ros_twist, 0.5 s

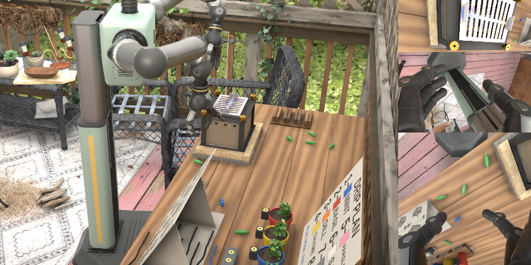R 343 -307 233, 0 -1 -100, 68 74 0, 59, tips 0 -39 145, 23 103 129, 0 37 147, -23 101 130. L 371 158 307, -12 -43 -90, -21 -87 44, 59, tips 0 39 144, 23 -37 146, 0 -37 147, -23 -37 146. Base. Camera 383 -1986 1113, -2 88 -47, 100 3 2

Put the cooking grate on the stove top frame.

finished: true
